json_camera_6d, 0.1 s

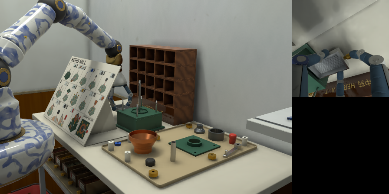R -124 38 1288, 6 98 19, 36 -20 91, 57, tips 0 -38 146, 28 16 145, -34 19 146. Base. Camera 1219, 1 -97 -23
{"arm": {"position": [-0.124, 0.038, 1.288], "rotation": [-0.930, -0.015, 0.368, 0.364, -0.197, 0.911], "gripper": 0.057, "thumb": [0.000, -0.038, 0.146], "index": [0.028, 0.016, 0.145], "middle": [-0.034, 0.019, 0.146]}, "base": [0.000, 0.000, 0.000]}

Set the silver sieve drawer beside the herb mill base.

{"arm": {"position": [-0.121, 0.039, 1.283], "rotation": [-0.929, -0.014, 0.369, 0.364, -0.197, 0.910], "gripper": 0.042, "thumb": [-0.001, -0.027, 0.143], "index": [0.025, 0.013, 0.145], "middle": [-0.024, 0.006, 0.142]}, "base": [0.000, 0.000, 0.000]}
